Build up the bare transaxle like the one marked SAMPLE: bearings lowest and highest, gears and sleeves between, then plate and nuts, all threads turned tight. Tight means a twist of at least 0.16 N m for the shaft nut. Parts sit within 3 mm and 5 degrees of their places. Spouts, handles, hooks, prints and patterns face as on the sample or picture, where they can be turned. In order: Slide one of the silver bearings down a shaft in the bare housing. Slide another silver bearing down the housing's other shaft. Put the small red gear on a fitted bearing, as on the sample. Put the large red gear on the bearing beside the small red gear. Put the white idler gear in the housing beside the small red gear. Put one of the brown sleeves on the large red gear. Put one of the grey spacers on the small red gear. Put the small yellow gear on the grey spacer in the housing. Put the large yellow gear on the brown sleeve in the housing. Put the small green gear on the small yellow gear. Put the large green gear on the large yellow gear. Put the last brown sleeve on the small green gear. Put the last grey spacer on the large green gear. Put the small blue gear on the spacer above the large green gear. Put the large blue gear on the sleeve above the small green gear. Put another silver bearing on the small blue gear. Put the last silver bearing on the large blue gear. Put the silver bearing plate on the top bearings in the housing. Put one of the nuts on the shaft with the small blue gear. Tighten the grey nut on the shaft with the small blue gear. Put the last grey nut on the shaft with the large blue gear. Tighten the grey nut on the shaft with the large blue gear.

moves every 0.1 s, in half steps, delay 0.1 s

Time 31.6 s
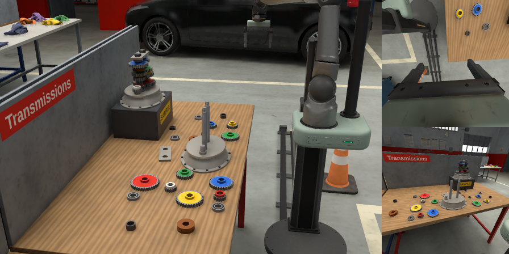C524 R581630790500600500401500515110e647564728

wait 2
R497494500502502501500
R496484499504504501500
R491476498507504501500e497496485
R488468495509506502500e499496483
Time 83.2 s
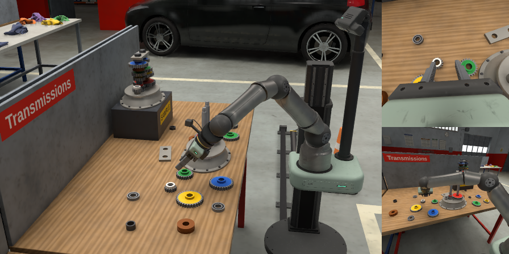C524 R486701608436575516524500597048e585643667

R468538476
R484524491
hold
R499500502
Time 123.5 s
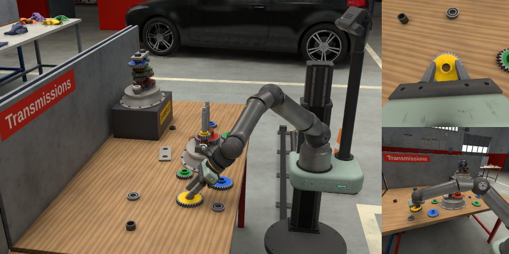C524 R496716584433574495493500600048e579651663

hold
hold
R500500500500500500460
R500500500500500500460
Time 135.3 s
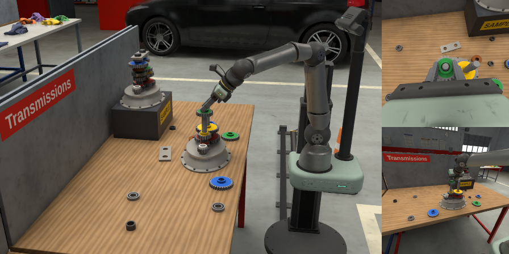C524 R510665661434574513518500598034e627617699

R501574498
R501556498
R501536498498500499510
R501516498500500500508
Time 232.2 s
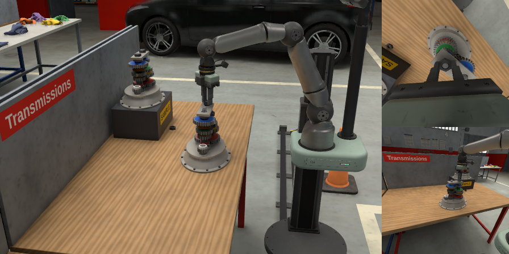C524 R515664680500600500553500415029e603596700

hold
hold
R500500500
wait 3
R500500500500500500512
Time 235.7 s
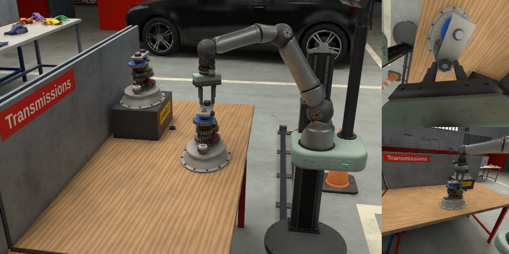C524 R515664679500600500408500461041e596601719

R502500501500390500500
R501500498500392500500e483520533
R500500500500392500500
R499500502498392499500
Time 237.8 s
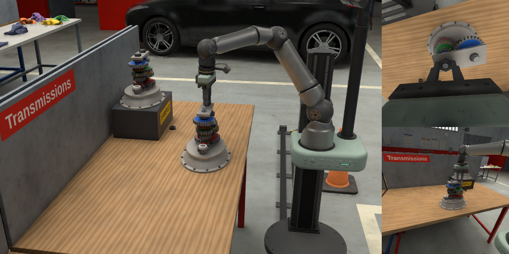C524 R515664680500600500459500409029e593605726

R500500500500610500500
R498500499500610500500e511486475
R498500499500608500500
R498500499500608500500
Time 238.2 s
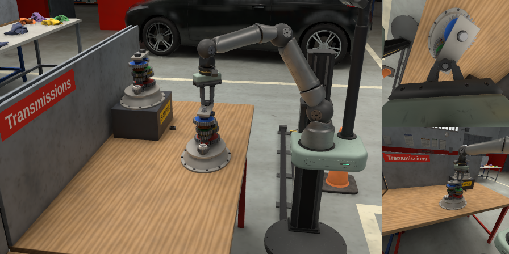C524 R515664680500600500405500470029e596601720

R498500499500608500500
R498500499500608500500e507494480
R498500499500610500500
R498500499500610500500
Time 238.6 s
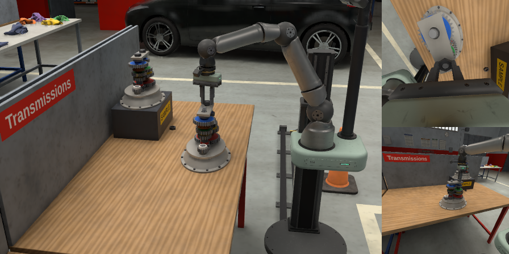C524 R515664680500600500413500550029e599598714

R498500499501608498500
R498500499501608498500e502498486
R498500499500608500500
R498500499500608500500
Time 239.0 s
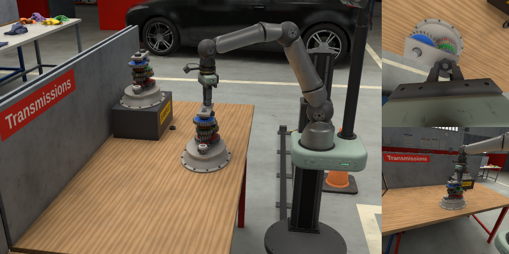C524 R515664680500600500480500598029e601597710

R498500499500610500500
R498500499500608500500e499500489
R498500499500608500500
R498500499500610500500
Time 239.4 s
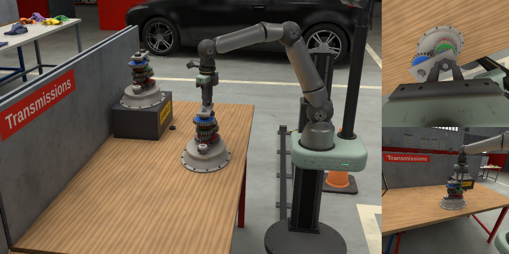C524 R515664679500600500559500581029e602597706

R500500500500610500500
R500500500500608500500
R500500500500608500500e499500492
R500500500500610500500
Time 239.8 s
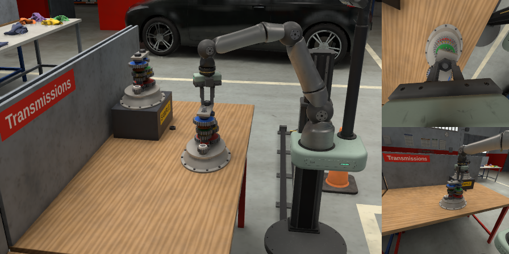C524 R515664679500600500599500511029e602596702

R500500500500610500500
R500500500500608500500
R500500500500606500500
R500500500500572500500
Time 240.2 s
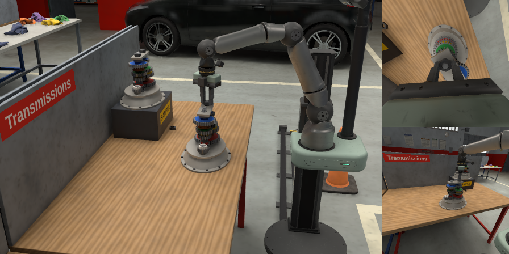C524 R515664679500600500574500433029e603596700

R500500500500528500500
hold
hold
R500500500500500500512
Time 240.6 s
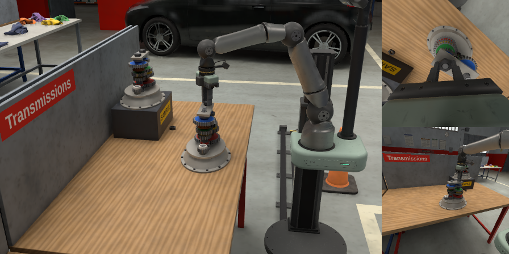C524 R515664679500600500549500413029e603596699

hold
hold
hold
R500500500500482500500e498500509
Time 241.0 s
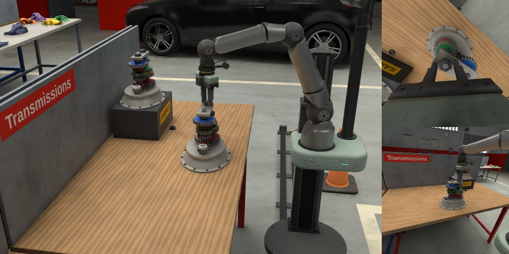C524 R515664679500600500549500413041e603596699

R500500500500440500500
R500500500500406500500
R500500500500392500500
R500500500500390500500e494502516
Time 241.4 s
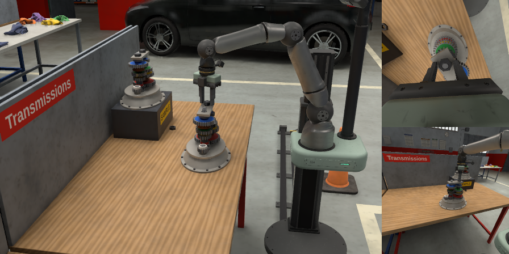C524 R515664679500600500586500448041e603596700

R500500500498390499500
R499500502498392499500
R500500500500392500500
R500500500500390500500
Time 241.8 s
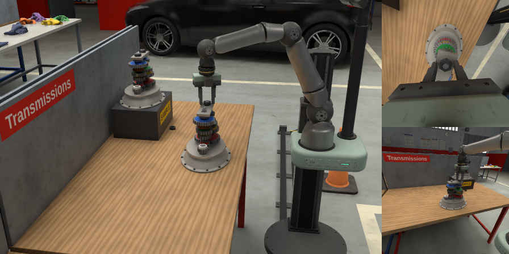C524 R515664679500600500596500529041e602596703

R500500500500390500500e496502517
R500500500500392500500
R502500501500392500500
R500500500500392500500
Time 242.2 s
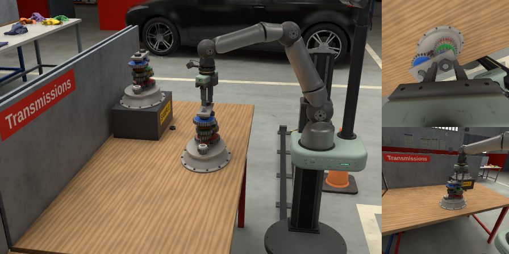C524 R515664680500600500542500591041e601597706

R500500500500390500500e493504520
R500500500500390500500
R500502500500392500500
R501500498500392500500
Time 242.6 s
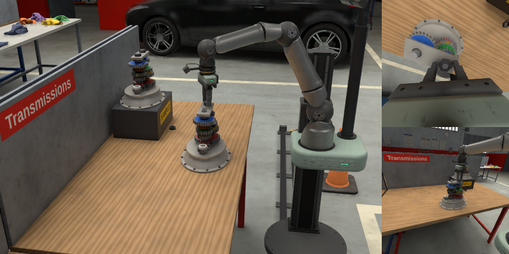C524 R515664680499600500461500592041e600597710

R500500500500390500500e490508523
R499500502500390500500
R499500502500392500500
R501500498500392500500
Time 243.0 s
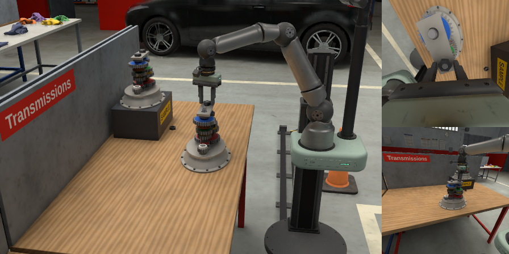C524 R515664680500600500405500532041e599599715

R500502500500392500500e487512528
R500500500500392500500
R500500500500390500500
R501500498500390500500e482518530
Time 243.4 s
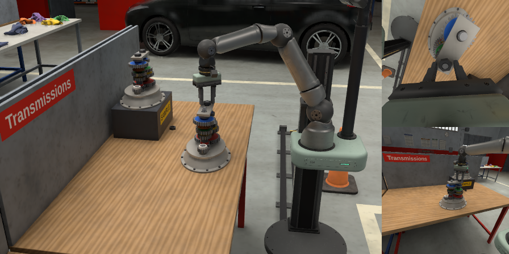C524 R515664680500600500413500451041e596601720

R500500500500392500500
R499500502500392500500
R500500500500392500500
R500500500500392500500e476526535
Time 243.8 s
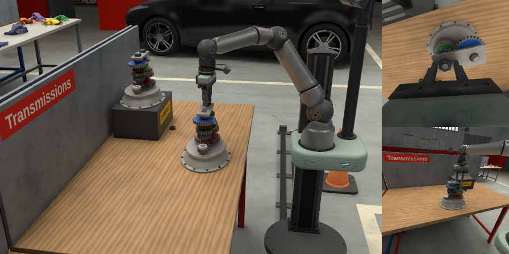C524 R515664679500600500478500402041e593605726

R500500500500390500500
R500502500500408500500
R500500500500452500500
R500500500
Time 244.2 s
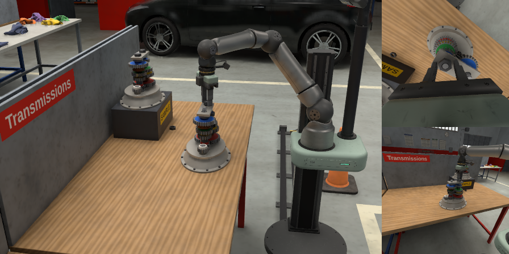C524 R515664679500600500548500412041e588610733

hold
R500500500500500500460
R500500500
hold
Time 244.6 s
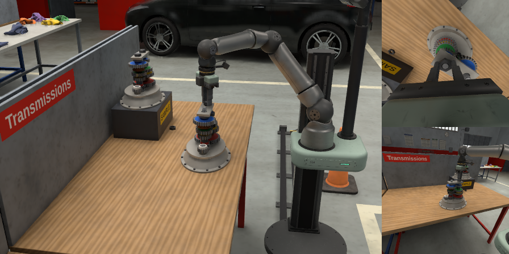C524 R515664679500600500550500413029e588611734

hold
R500500500500518500500
R500500500500562500500
R500500500500596500500
R500500500500606500500e519478472
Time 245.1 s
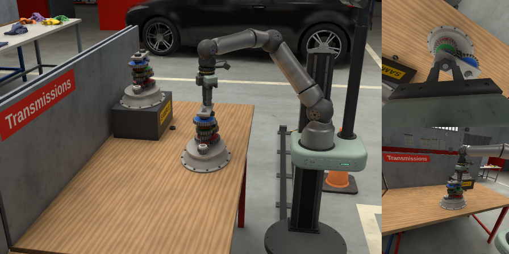C524 R515664679500600500530500405029e589609732

R500500500500608500500
R500500500500610500500
R500500500500608500500
R500500500500608500500e515484473
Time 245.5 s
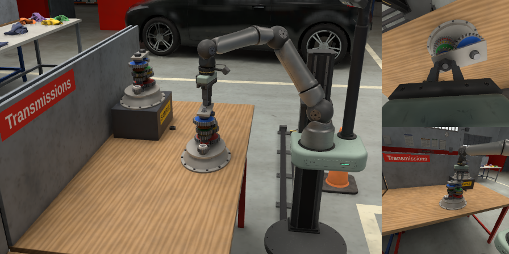C524 R515665680500600500450500414029e594604725

R500500500500610500500
R498500499500610500500
R498500499500608500500
R498500499500608500500e510490479
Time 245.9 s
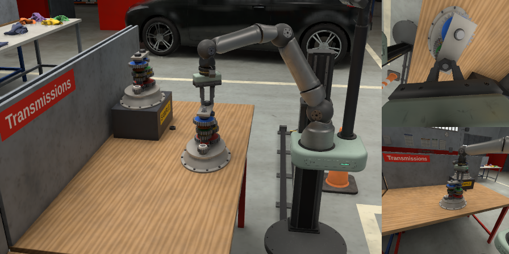C524 R515665680500600500402500480029e597600718

R498500499500608500500
R498500499500608500500
R498500499500610500500
R498500499500610500500e506496484
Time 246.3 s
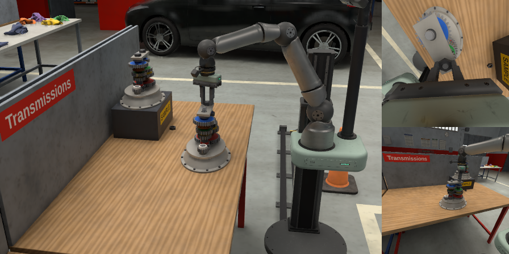C524 R515665680500600500419500559029e599598713

R498500499500608500500
R498500499500608500500
R498500499500608500500
R498500499500608500500e502498489
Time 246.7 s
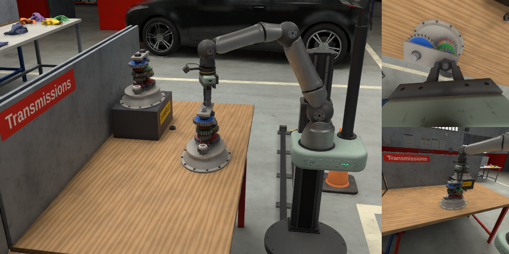C524 R515665680500600500490500599029e601597709

R498500499500610500500
R498500499500610500500
R498500499501608498500
R498500499500608500500
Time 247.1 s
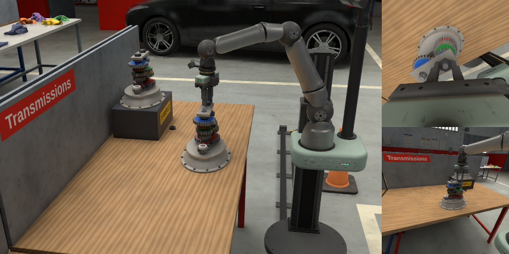C524 R515665679500600500567500574029e602596705

R500500500500608500500e502498491
R500500500500608500500
R500500500500610500500
R500500500501610498500
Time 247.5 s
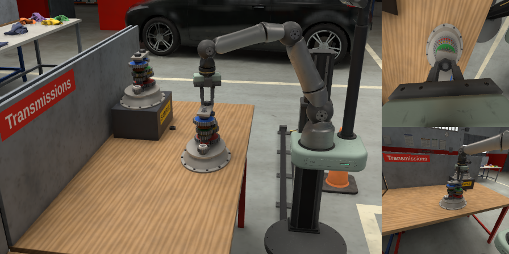C524 R515665679500600500600500500029e602596703

R500500500501608498500
R500500500501608498500e501500493
R500500500501592498500
R500500500500550500500
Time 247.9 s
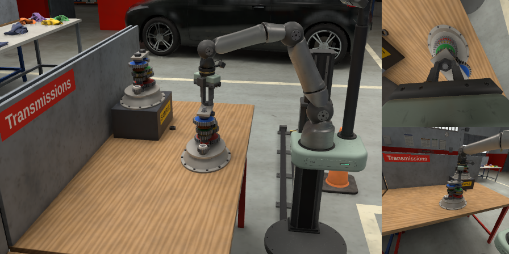C524 R515665679500600500567500426029e603596700

hold
hold
R500500500500500500512
hold
